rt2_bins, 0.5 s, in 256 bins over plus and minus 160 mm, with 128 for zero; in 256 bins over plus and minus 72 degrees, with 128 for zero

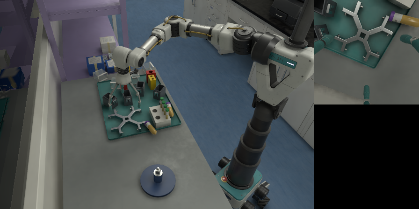R 495 -560 190, 3 -6 -100, 50 87 -3, 159, tips 0 -86 200, 74 43 200, -74 43 200. Base. Camera 1022 299 1054, -50 -56 -66, -75 66 1

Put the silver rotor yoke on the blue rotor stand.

0 123 129 128 133 130 135 22 128 128 128 128 128 128 128 128 128 128 128 128
